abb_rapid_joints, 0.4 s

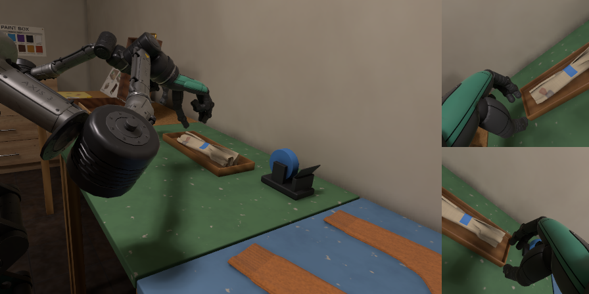R joints 57 34 -53 118 18 -89 57, 550 -76 931, 24 -1 -97, 97 1 24, 34, tips 15 22 124, 24 71 126, 6 71 125, -10 40 66, -21 39 60. L joints 45 46 -36 122 24 -81 48, 553 179 931, 24 1 -97, -97 -1 -24, 34, tips 15 -22 125, 23 -71 126, 6 -71 125, -10 -40 66, -21 -39 60. Torso joints 218. Base. Camera 145 -754 1120, 56 77 -31, 82 -57 8
T_ROB_R: MoveAbsJ [57.4,33.5,-52.7,117.7,17.6,-88.5,56.7], vmax, fine, tool0;
T_ROB_R: g_MoveTo 34.4;
T_ROB_R: Set_thumb [14.9,21.7,124.3];
T_ROB_R: Set_index [23.6,71.1,125.8];
T_ROB_R: Set_middle [6.0,70.9,124.9];
T_ROB_R: Set_ring [-9.7,40.1,66.1];
T_ROB_R: Set_little [-21.3,39.3,59.7];
T_ROB_L: MoveAbsJ [44.8,46.4,-36.4,122.4,23.9,-80.6,48.2], vmax, fine, tool0;
T_ROB_L: g_MoveTo 34.2;
T_ROB_L: Set_thumb [15.4,-22.0,124.8];
T_ROB_L: Set_index [23.4,-71.3,125.5];
T_ROB_L: Set_middle [6.4,-71.2,125.3];
T_ROB_L: Set_ring [-9.9,-40.1,65.9];
T_ROB_L: Set_little [-21.5,-39.0,59.6];
Set_torso [217.8];
Set_base [0.0,0.0,0.0];

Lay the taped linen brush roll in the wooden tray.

Stop;
